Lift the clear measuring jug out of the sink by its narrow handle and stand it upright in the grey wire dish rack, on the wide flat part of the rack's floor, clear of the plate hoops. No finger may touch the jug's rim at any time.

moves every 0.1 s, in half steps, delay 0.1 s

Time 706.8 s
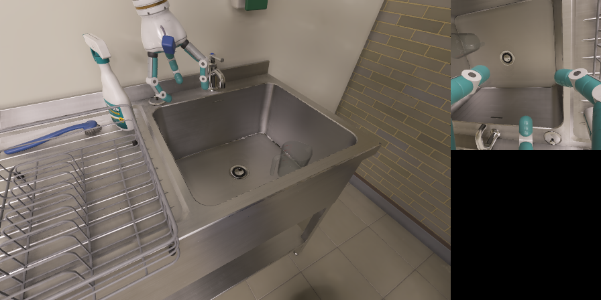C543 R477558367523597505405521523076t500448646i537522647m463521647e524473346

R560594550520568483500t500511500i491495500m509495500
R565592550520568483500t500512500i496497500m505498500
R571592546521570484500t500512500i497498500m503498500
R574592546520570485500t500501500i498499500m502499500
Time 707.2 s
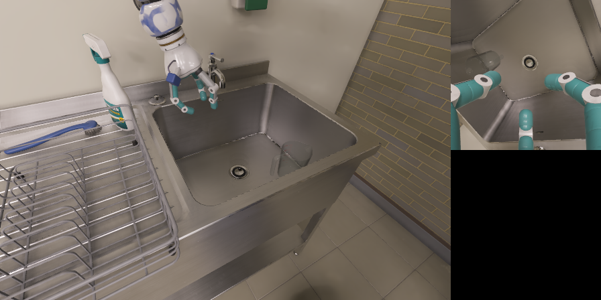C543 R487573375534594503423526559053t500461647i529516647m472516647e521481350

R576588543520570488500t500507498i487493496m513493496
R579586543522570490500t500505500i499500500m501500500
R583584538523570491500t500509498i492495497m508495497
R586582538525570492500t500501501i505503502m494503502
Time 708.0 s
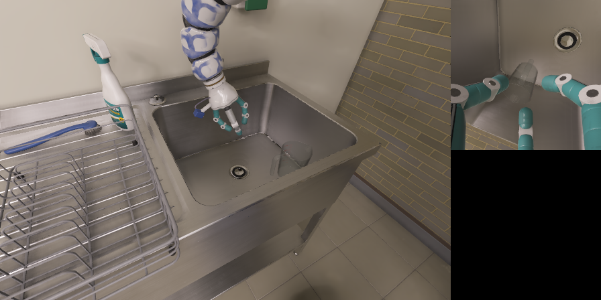C543 R515603389543590494495509599045t500469647i526515647m473515647e526495365

R591572529527568499500
R593572523527568499500
R589568522527568502500
R587568518527568502500
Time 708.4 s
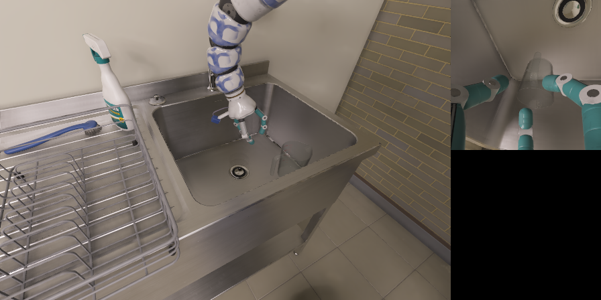C543 R529615393541591491533494594046t500469647i526515647m473515647e533499373

R570552517526558503500
R551538511519542503500
R532524506514528502500e531514510
R526518501510520501500e531518503
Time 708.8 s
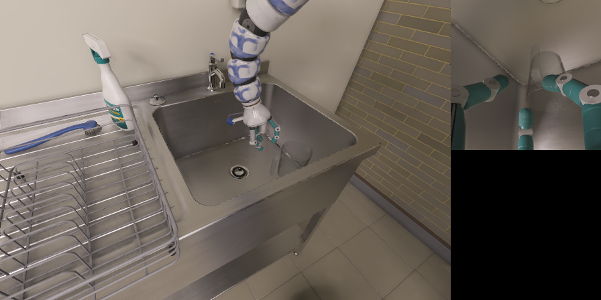C543 R538622396537592491556485582046t500469647i526515647m473516647e537500377

R527518499509518502500e530516502
R528520498509520502500e533518501
R525518498509520502500e530516502
R521514500509518502500e524516502
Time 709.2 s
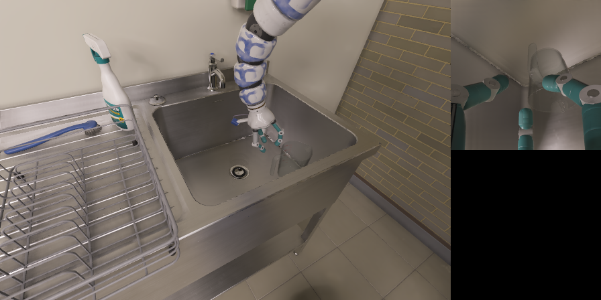C543 R542625396536593492565481574046t500469647i526515647m473516647e542502377

R524520502510524503500e534514503
R533526504516532506500e543520499
R540534505520542507500e552526497
R543536502522546508500e555526491
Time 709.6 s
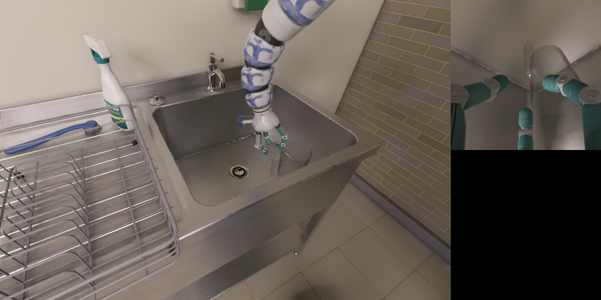C543 R546628397533594493574478564046t500469647i526515647m473516647e546504377

R540536499524548509500e554528485
R530530499521540510500e548524483
R521522500516532508500e534518487
R513512497509520505500e521510494
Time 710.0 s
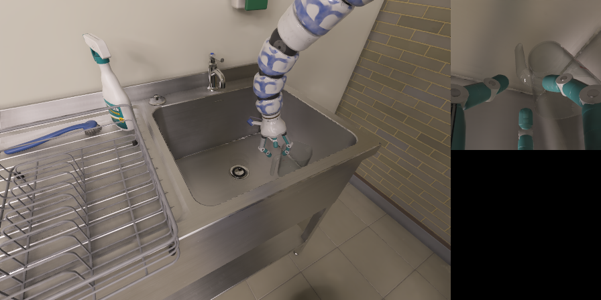C543 R551634398528596498588476541046t500469647i526515647m473516647e554508375

Re511506499
hold
hold
hold
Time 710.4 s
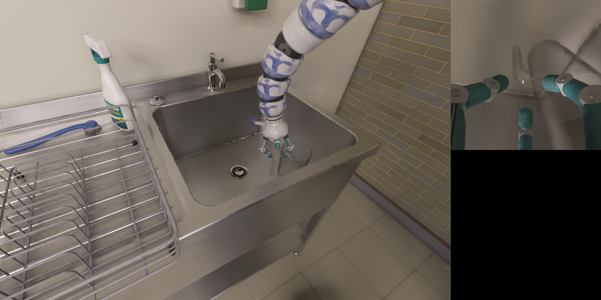C543 R552635398526597498591476534046t500469647i526515647m473516647e557509374

hold
hold
R498498496
hold
hold
R498498496
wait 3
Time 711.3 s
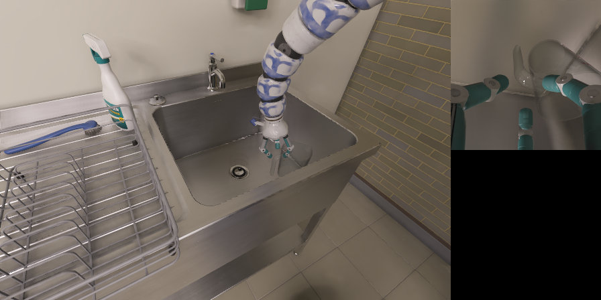C543 R552635398526597498591476534046t500469647i526515647m473516647e557509373

R498512496503500500500e509520505
R497530497e518538513
R496552499e518556523
R497564500t500506500i495497500m505497500e514564527
R497560497t500510500e512560523
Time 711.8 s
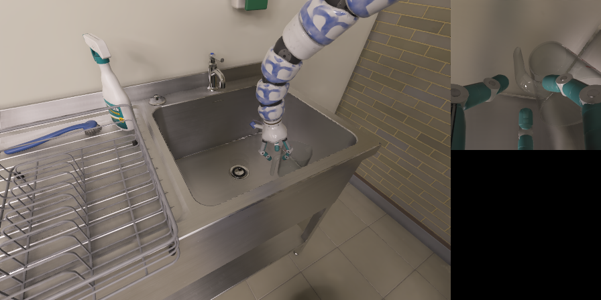C543 R552639398527596499591475534046t500469647i526515647m473516647e558514375

R500544497t500505500i495497500m505497500e516548516
R501526498t500505500i495497500m505497500
Rt500502499i497498499m503498499
Rt500510497i489493495m511493495
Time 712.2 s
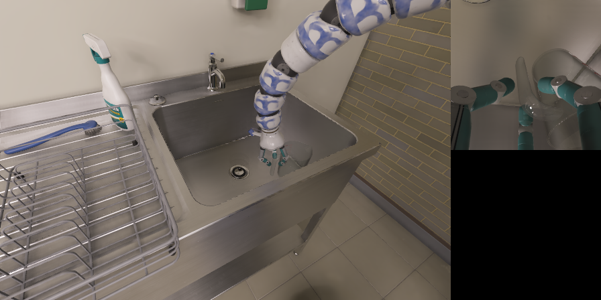C543 R551648397526596499591475534030t500478647i520512647m480512647e561522378

Rt500504499i495497498m506497498
Rt500507497i490494495m510494495
Rt500496502i504503503m496502503
Rt500497502i505503503m495503503
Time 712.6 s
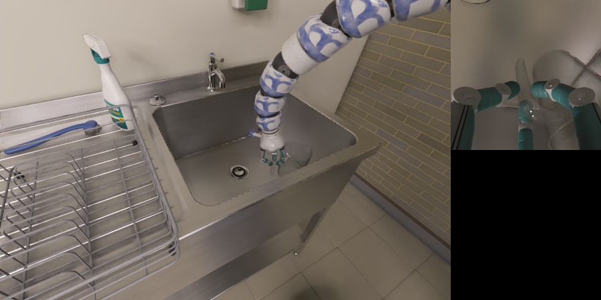C543 R552648398526597499591476534015t500484645i513507644m487507644e561522378

Rt500502499i497499499m503499499
Rt500516492i481489488m519489488
Rt500503501i497498501m503499501
Rt500499501i501500501m499500501
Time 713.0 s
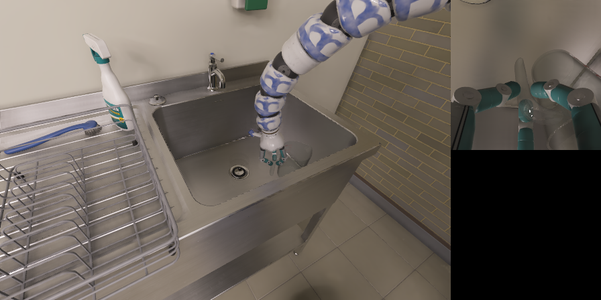C543 R551648398526597499591476534010t500486644i511507643m489507643e561522378

Rt500510495i488492493m512492493
Rt500520487i476485480m524485480
Rt500523485i473484477m527484477
Rt500524485i477483479m525483478
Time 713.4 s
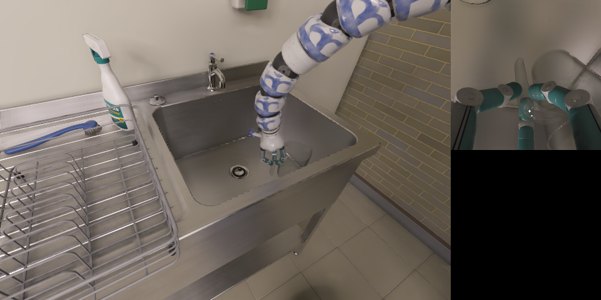C543 R551648398526597499591476534007t500486644i507507643m492506643e561522378

R498488496501502498500t500523486i479482481m522482480e504498498
R494474495501504496500i480481481e504490495
R484454494502504494500e499476489
R470434496502500494500
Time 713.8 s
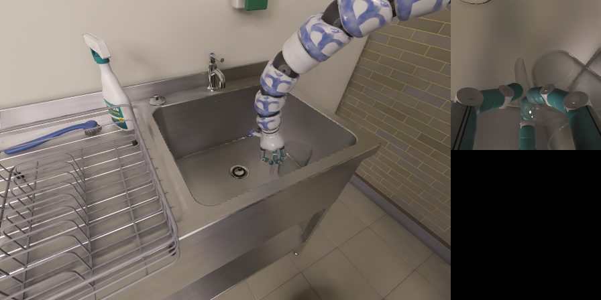C543 R551647397526596499591475533005t500487644i505507642m494507642e561522377

R449416496501494496500i480481481m521481481
R428406492497486497500
R414402493496480499500
R407406495497476500500
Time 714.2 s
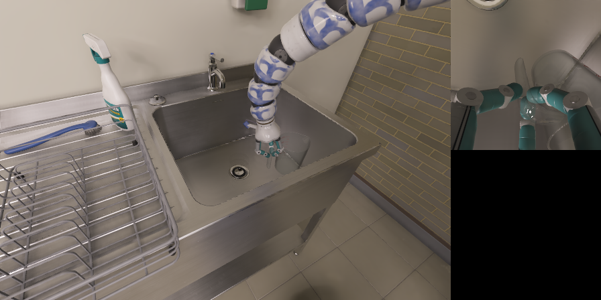C543 R545635397528596500590473535004t500487644i506507642m494506643e559515374

R420418496497476500500i481480481m521481480
R436434496499480502500
R456454497500486500500
R476474498500492500500
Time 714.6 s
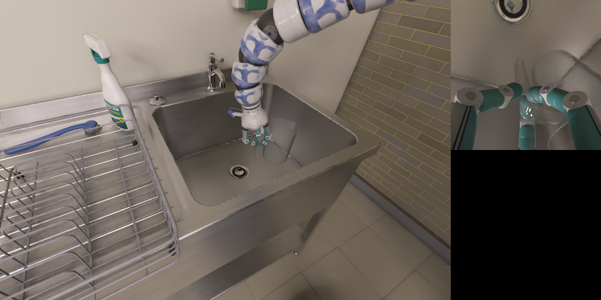C543 R531622397527596503585475547004t500487644i506506643m494506643e555508372

Ri481480482m520481481
hold
hold
hold
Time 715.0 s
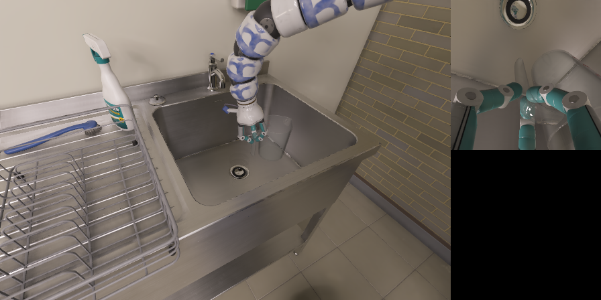C543 R528619397527596503583475550004t500487644i506506643m494506643e554507372

Rt500524485i482480482m519480481
hold
R501498498501500498500
hold
Ri483480482m518480481
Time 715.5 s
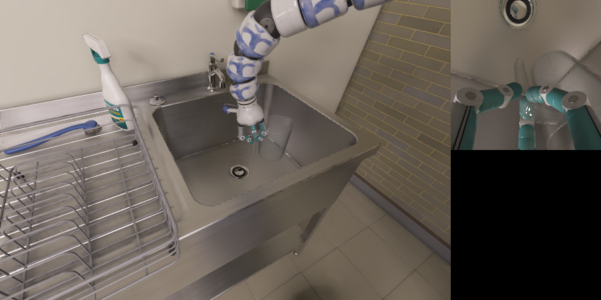C543 R528619397527596503583475550004t500486644i506506643m493506643e554507372

hold
hold
R484482494501494498500i484479483m518480482
R466466490502488501500e495494491
R445446485502480501500e489484483
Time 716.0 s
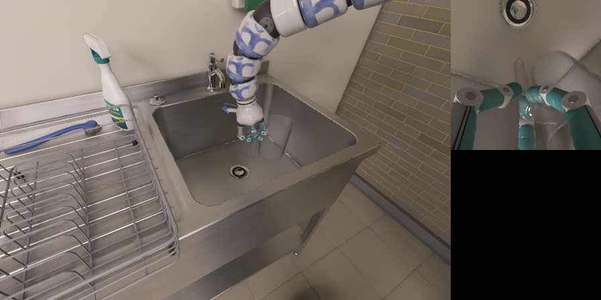C543 R527617396527596504582475552004t500486644i506506643m493506643e554506371

R429430482502474504500
R414416478502468504500
R410404474502464501500
R404394469502460501500t500525484i485479483m517480482
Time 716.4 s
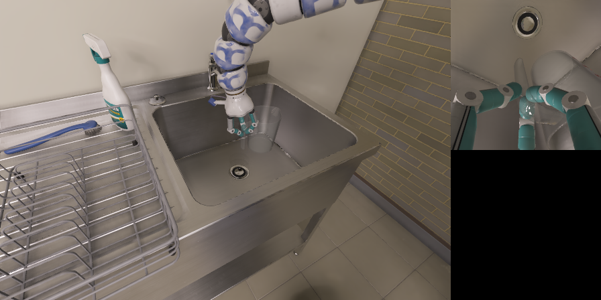C543 R516607394524597508575476562004t500486644i506506643m493505643e552503368

R406390463502458501500
R411388457500456500500
R414386454500454500500i486479484m516480483
R422386447501452498500
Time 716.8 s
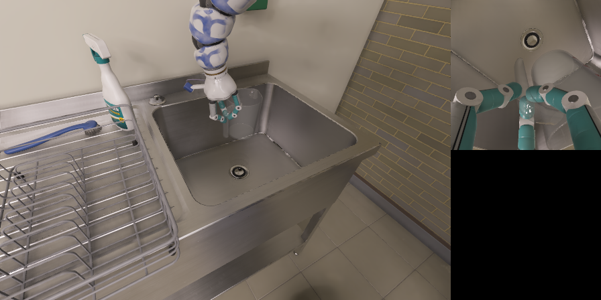C543 R501590389520597514558477578004t500486644i506505643m493505643e546496362

R423382443501450498500
R431384437501450498500
R433386433500448500500
R437390429500448500500i487478485m515480484
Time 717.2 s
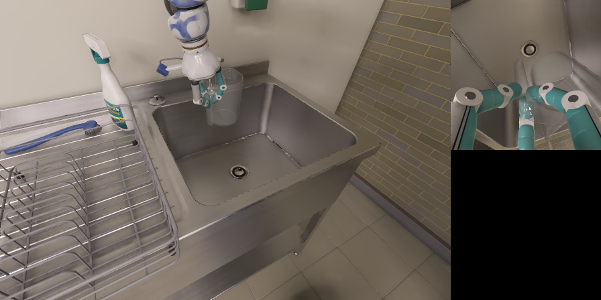C543 R489571380515597519535476591004t500486644i506505643m493505643e542488355

R442396426501448498500
R442400423501448498500
R446404418501448498500
R450414416501450498500
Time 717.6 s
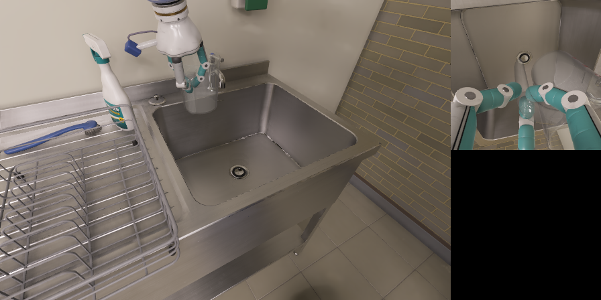C543 R479555369509597523507476597004t500486644i506505643m493505643e538481347

R450420411502450501500
R448432404502450501500t500526483i488478485m514479484
R448446397502448501500
R448466394503448500500
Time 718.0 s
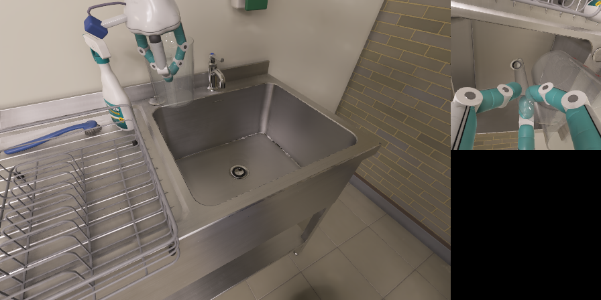C543 R471543355502597525480476595004t500486644i506505643m493505643e535475338

R446482390503448500500
R446500384503448500500
R443514382503450500500i489478486m513479485e471514426
R446524387504452501500
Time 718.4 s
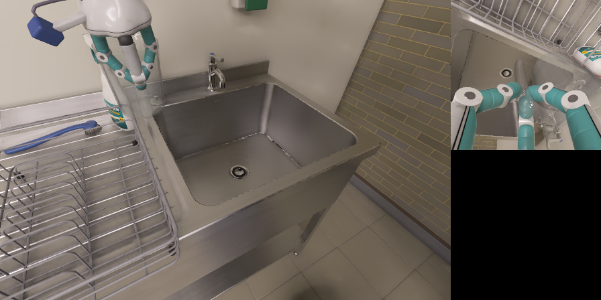C543 R462540337495597525454475585004t500485644i506505643m493505643e531473327

R451528396504458501500
R463524417504466501500
R473516438503474503500
R482508462
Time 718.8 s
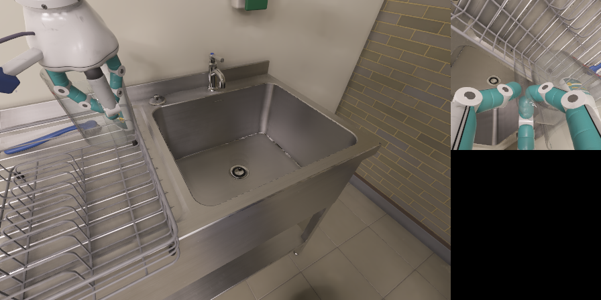C543 R454545322490596525436474572004t500485645i506504643m493504643e526475316

Re499556489
hold
R501498496502498501500
R503500500502500501500
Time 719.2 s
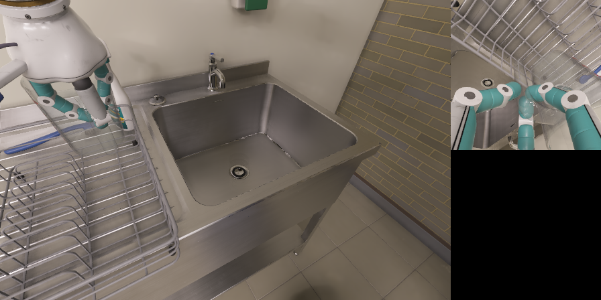C543 R452545318488596525432473568004t500485645i506504643m493504643e525479313

hold
hold
hold
R502522504499500502500
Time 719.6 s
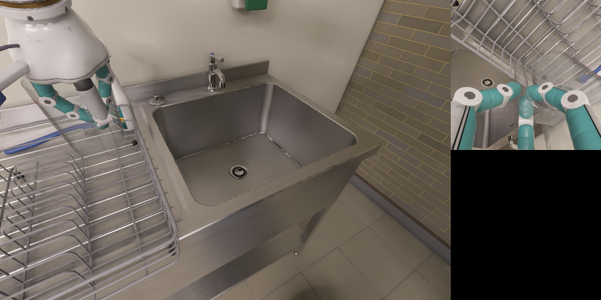C543 R452546318488596526432473568004t500485645i506504643m493504643e525482313

R502546510497500500500
R503580513496500499500
R502600510
R503606505
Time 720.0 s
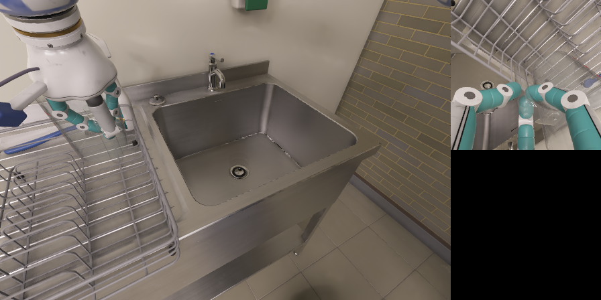C543 R452554320488596524432475569004t500485645i506504643m493504643e525486314

R502600501
R503582500
R501560498
R501540498
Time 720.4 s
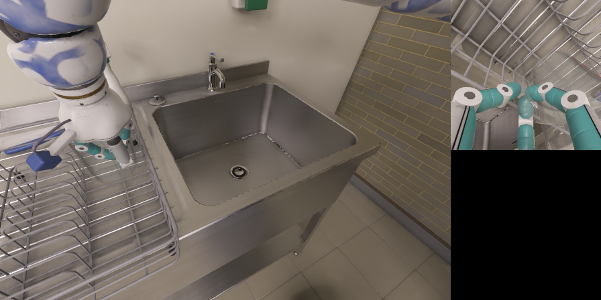C543 R452570320489597523432475569004t500485645i506504643m493504643e525494315

R503528500500500500500t500521487i489486490m512486489
R503516500t500508496i497495497m503494497
Rt500499500i501500500m499500500
Rt500497500i503501500m497501500e506532502
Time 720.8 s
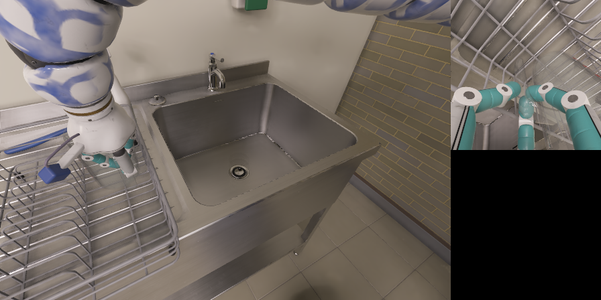C543 R452574321489597523432476569006t500484645i507505643m493505644e525496315

Rt500496500i504502500m496502500
Ri504501500
hold
Rt500501500i506503501m495502501
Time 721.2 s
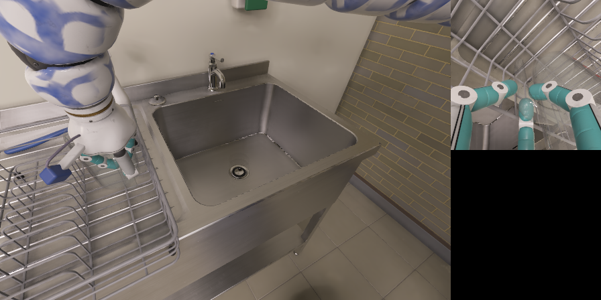C543 R452575321489597523432475569014t500480645i510507643m489507644e525496315

Rt500499501i507503502m494503502
Rt500498501i506503502m494503502e506530500
Ri504502502m495503502e506530500
Rt500498501i503502501e506530500
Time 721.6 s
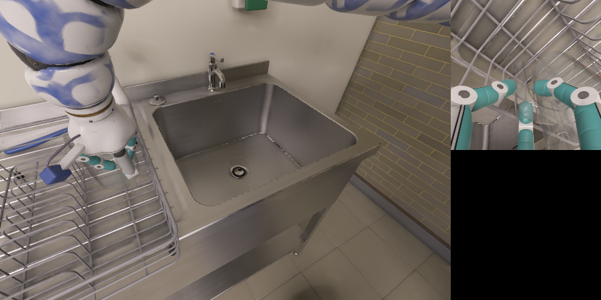C543 R452575321489597523432475569024t500479646i517510645m483510645e525496315

Ri502501501e506530500
Re506530500
Re506530500
Re506530500
Re506530500
Rt500494500i505503500m494503500
Rt500493500i507504500m493504500
Rt500494500
hold
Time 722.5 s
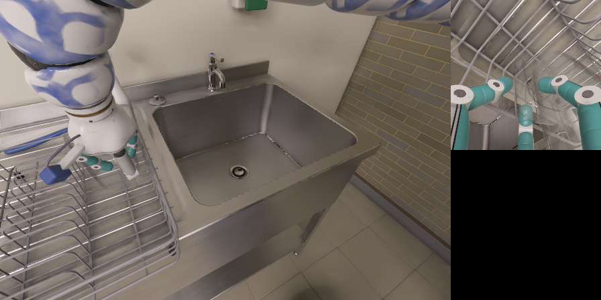C543 R452575320489597523432475569040t500471647i524514647m476514646e525496315

Rt500495500i505503500m495503500
R500492497t500491500i508505500m492505500
R500482497
R500460497
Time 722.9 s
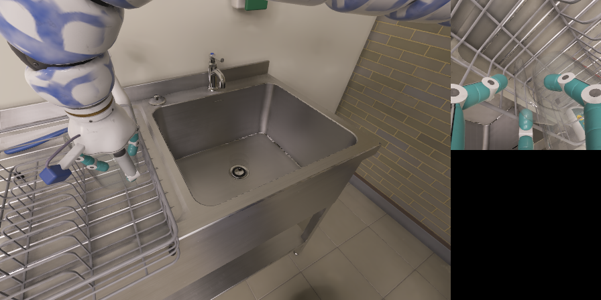C543 R452574320489597523432475569056t500464647i531518647m469518646e525496315

R501436498
R504410498
R505390497500500500500
R504382493
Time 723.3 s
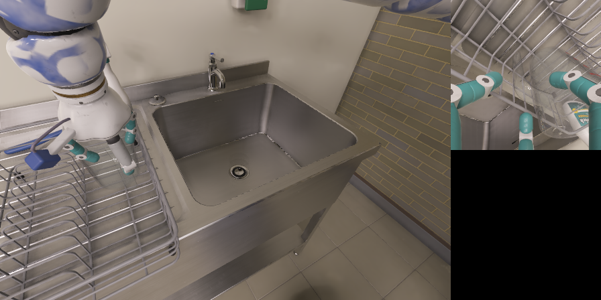C543 R452566320489597523432475569062t500461647i534520647m467520646e525493315

R508390491
R509412489
R508434491
R505462494
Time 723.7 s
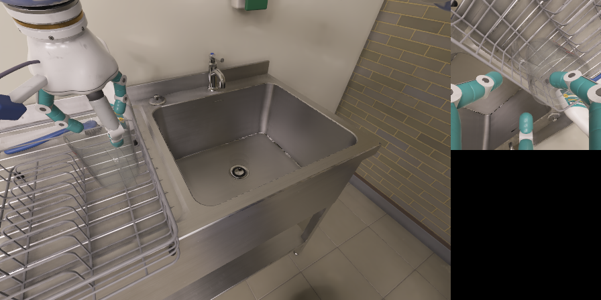C543 R453549320488597523432475569062t500461647i534520647m466520646e526485315

Re495502493
hold
hold
hold
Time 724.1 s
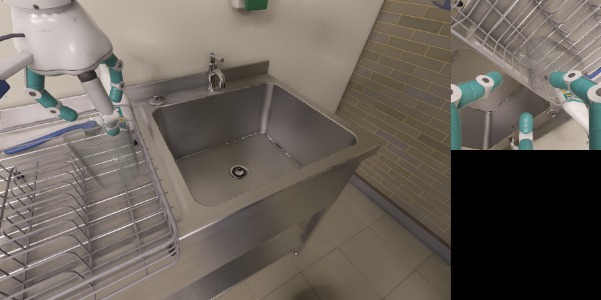C543 R453544319488597523432475569062t500461647i534520647m466520646e526484314

hold
hold
hold
hold
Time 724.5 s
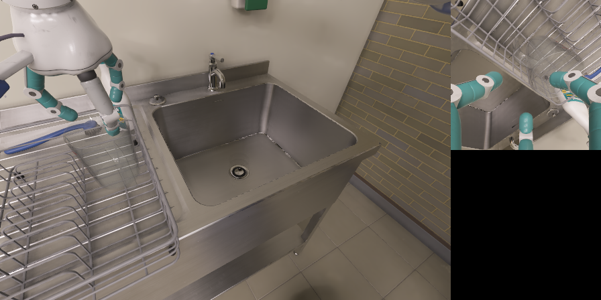C543 R453544319488597523432475569062t500461647i534520647m466520646e526484314

hold
hold
hold
hold
